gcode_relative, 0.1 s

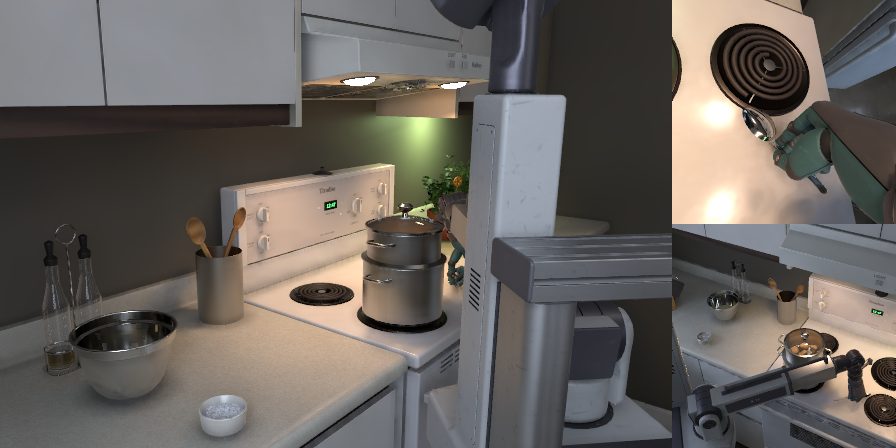R 716 -29 21, -1 40 -92, 5 -92 -40, 0, tips 15 41 121, 23 55 121, 7 55 122, -8 30 75, -17 31 67. Camera -775 485 538, 97 -11 -22, -11 -99 0

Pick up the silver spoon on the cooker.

G91 G1 X0.2 Y0.0 Z6.5 A0.0 B0.0 C0.0 S0.3
M100 (ring) 0.1 -0.3 -1.1
M100 (little) -0.5 -0.5 -1.4
